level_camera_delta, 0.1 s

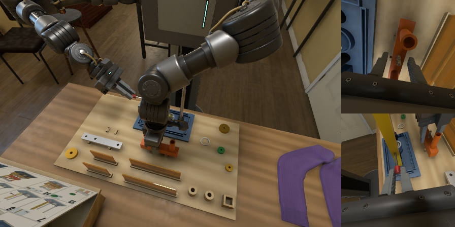R -143 497 468, 73 65 -21, -27 0 -96, 13. L -33 580 297, 0 100 0, -27 0 -96, 46. Base. Camera 1442, 2 80 61, 100 -2 0

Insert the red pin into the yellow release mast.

R512500497500500500498 L500512500500500500500 B500500500
